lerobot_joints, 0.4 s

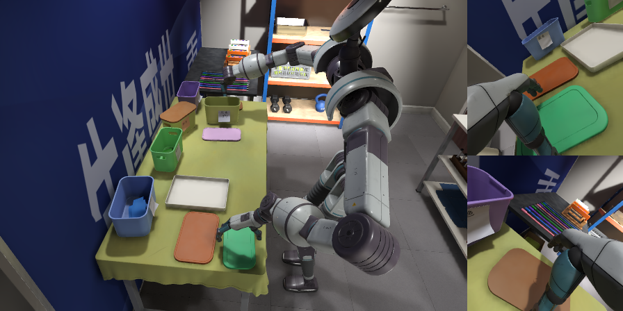R joints 53 70 -63 69 41 -63 94, 605 -826 79, 0 -2 -100, 19 -98 2, 119, tips 22 -25 145, 29 141 147, 6 141 148. L joints 52 80 -94 130 -2 -54 96, 406 347 49, 3 0 -100, -100 -8 -3, 119, tips 21 25 146, 30 -141 147, 6 -141 148. Torso joints 548. Base. Camera 384 1137 1125, 6 -78 -63, -100 -9 2
{"right_j1.pos": 53.4, "right_j2.pos": 70.2, "right_j3.pos": -63.4, "right_j4.pos": 68.9, "right_j5.pos": 40.5, "right_j6.pos": -63.1, "right_j7.pos": 94.3, "right_grip.pos": 100, "right_thumb_x.pos": 21.5, "right_thumb_y.pos": -24.9, "right_thumb_z.pos": 145.2, "right_index_x.pos": 29.5, "right_index_y.pos": 141.1, "right_index_z.pos": 146.8, "right_middle_x.pos": 5.8, "right_middle_y.pos": 141.1, "right_middle_z.pos": 147.9, "left_j1.pos": 52.4, "left_j2.pos": 79.5, "left_j3.pos": -93.8, "left_j4.pos": 130.1, "left_j5.pos": -1.9, "left_j6.pos": -53.6, "left_j7.pos": 95.7, "left_grip.pos": 100, "left_thumb_x.pos": 21.4, "left_thumb_y.pos": 24.6, "left_thumb_z.pos": 145.7, "left_index_x.pos": 29.8, "left_index_y.pos": -141.1, "left_index_z.pos": 147.1, "left_middle_x.pos": 5.7, "left_middle_y.pos": -140.9, "left_middle_z.pos": 147.8, "t1.pos": 547.9, "forward.pos": 0.0, "left.pos": 0.0, "turn_left.pos": 0.0}

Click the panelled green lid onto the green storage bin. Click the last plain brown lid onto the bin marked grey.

{"right_j1.pos": 51.2, "right_j2.pos": 69.2, "right_j3.pos": -63.5, "right_j4.pos": 67.8, "right_j5.pos": 39.6, "right_j6.pos": -62.4, "right_j7.pos": 97.6, "right_grip.pos": 100, "right_thumb_x.pos": 21.4, "right_thumb_y.pos": -25.0, "right_thumb_z.pos": 145.2, "right_index_x.pos": 29.5, "right_index_y.pos": 140.6, "right_index_z.pos": 146.3, "right_middle_x.pos": 5.8, "right_middle_y.pos": 141.8, "right_middle_z.pos": 147.7, "left_j1.pos": 52.3, "left_j2.pos": 79.5, "left_j3.pos": -93.8, "left_j4.pos": 130.1, "left_j5.pos": -1.9, "left_j6.pos": -53.6, "left_j7.pos": 95.7, "left_grip.pos": 100, "left_thumb_x.pos": 21.3, "left_thumb_y.pos": 24.7, "left_thumb_z.pos": 145.7, "left_index_x.pos": 29.7, "left_index_y.pos": -141.2, "left_index_z.pos": 147.1, "left_middle_x.pos": 6.5, "left_middle_y.pos": -141.4, "left_middle_z.pos": 148.2, "t1.pos": 548.0, "forward.pos": 0.0, "left.pos": -0.2, "turn_left.pos": 0.0}
